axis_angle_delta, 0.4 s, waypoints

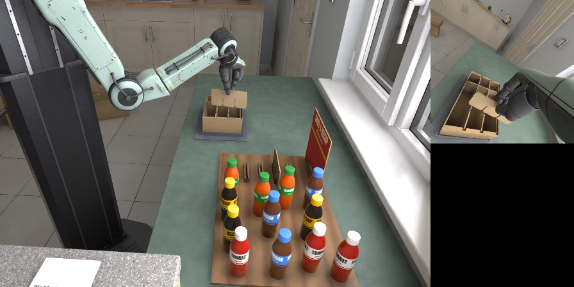R 173 563 972, -3 7 -100, -43 90 7, 0, tips 19 46 148, 31 62 150, 8 64 150, -13 51 68. Base. Camera 944 -266 1467, -59 58 -55, 70 72 1

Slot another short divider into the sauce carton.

position: -5.6 2.7 -0.6; rotation: 0.01 0.05 1.00 13.7; gripper: 0.0; thumb: 0.1 1.1 -0.3; index: -0.2 -0.6 -0.2; middle: -0.1 -0.4 -0.2; ring: 0.0 -0.1 0.0
base: 0.0 0.0 0.0
